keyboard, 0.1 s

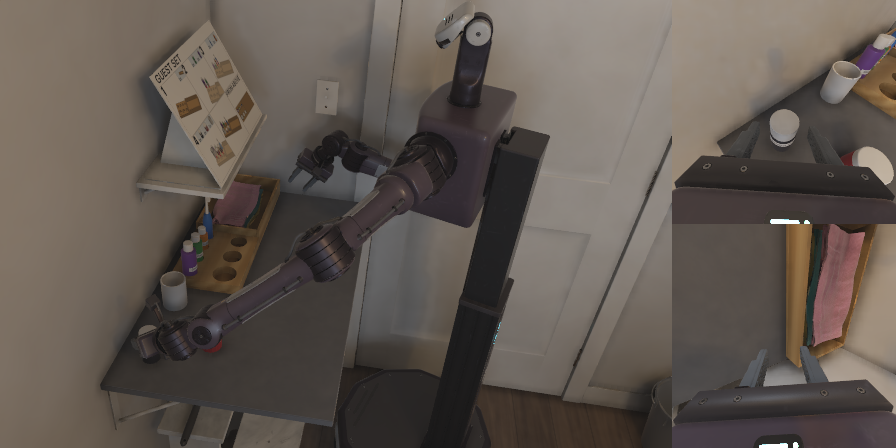R -44 1042 1710, -51 83 21, -85 -53 3, 45. L -352 1070 1033, -48 61 63, 79 0 61, 68. Base. Camera 1160, 4 57 82, 100 -7 0

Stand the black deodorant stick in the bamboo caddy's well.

L> a4 f3 w4
